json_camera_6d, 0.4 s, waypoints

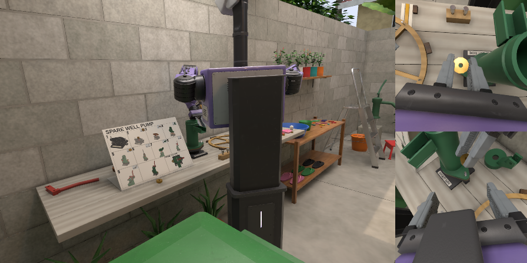R 132 -58 1482, -72 69 2, -18 -22 96, 94. L 29 -31 1492, 39 85 -35, -83 16 -53, 27. Base. Camera 1282, -5 -97 -23
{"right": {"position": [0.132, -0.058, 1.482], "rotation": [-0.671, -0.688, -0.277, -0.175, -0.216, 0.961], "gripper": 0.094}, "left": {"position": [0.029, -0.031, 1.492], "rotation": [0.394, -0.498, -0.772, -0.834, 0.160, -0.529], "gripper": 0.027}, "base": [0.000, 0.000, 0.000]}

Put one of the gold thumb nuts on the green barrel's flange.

{"right": {"position": [0.131, -0.058, 1.482], "rotation": [-0.674, -0.683, -0.280, -0.180, -0.215, 0.960], "gripper": 0.094}, "left": {"position": [0.022, 0.029, 1.496], "rotation": [0.379, -0.491, -0.784, -0.845, 0.162, -0.509], "gripper": 0.012}, "base": [0.000, 0.000, 0.000]}
